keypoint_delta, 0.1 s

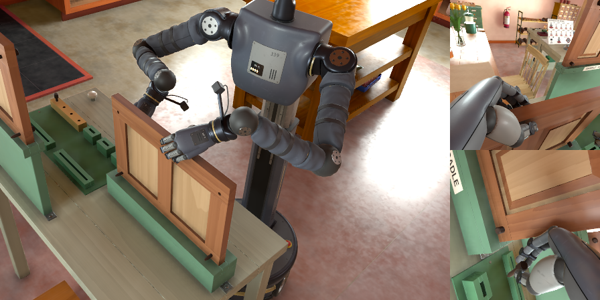R -218 1017 1227, -46 88 6, -24 -6 -97, 8, tips 16 35 124, 24 57 125, 6 59 125, -10 43 55, -22 41 51. L -66 814 969, -49 70 52, 76 6 64, 18, tips 17 -31 124, 21 -65 126, 4 -63 124, -13 -62 121, -27 -60 109. Base. Camera 1194, 6 65 76, 100 -10 0

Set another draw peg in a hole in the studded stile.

R549499471479491482487491498t499507498i499496499m500496498r500500500l501499501 L499502500490499490513501509t501469487i499517494m500510495r501503499l500502499 B500500500
